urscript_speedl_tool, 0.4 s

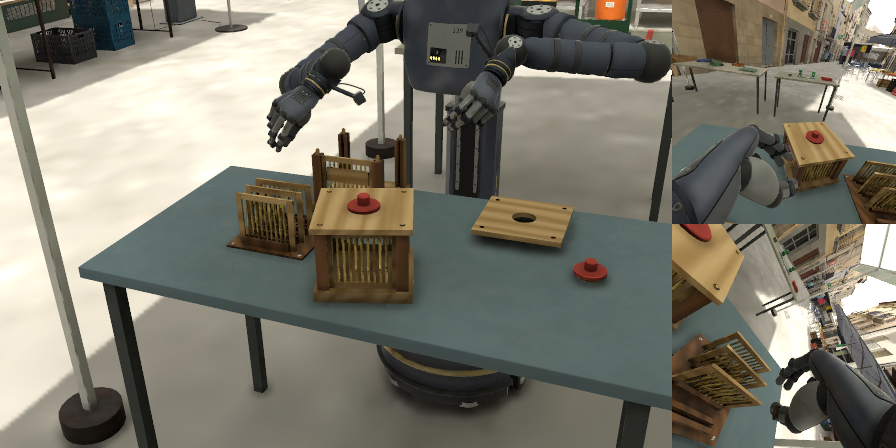R -152 561 1579, -48 87 10, -48 -16 -86, 24, tips 15 27 124, 24 66 125, 7 67 125, -10 40 67, -22 39 59. L 223 496 1489, -70 71 -5, 3 9 100, 24, tips 15 -27 125, 24 -66 126, 6 -66 125, -10 -40 66, -21 -39 59. Base. Camera 783, -2 44 90, 100 5 0

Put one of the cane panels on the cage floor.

speedl(in_tool([0.093, 0.022, 0.038, 0.22, -0.30, -0.34]), a=5) # right
rq_move(191) # right
set_thumb([0.000, 0.000, 0.000]) # right
set_index([0.000, 0.000, 0.000]) # right
set_middle([0.000, 0.000, 0.000]) # right
set_ring([0.000, 0.000, 0.000]) # right
set_little([0.000, 0.000, 0.000]) # right
speedl(in_tool([-0.058, -0.105, -0.141, 0.21, -0.38, 0.10]), a=5) # left
rq_move(192) # left
set_thumb([0.000, 0.000, 0.000]) # left
set_index([0.000, 0.000, 0.000]) # left
set_middle([0.000, 0.000, 0.000]) # left
set_ring([0.000, 0.000, 0.000]) # left
set_little([0.000, 0.000, 0.000]) # left
set_base([0.000, 0.000, 0.000])
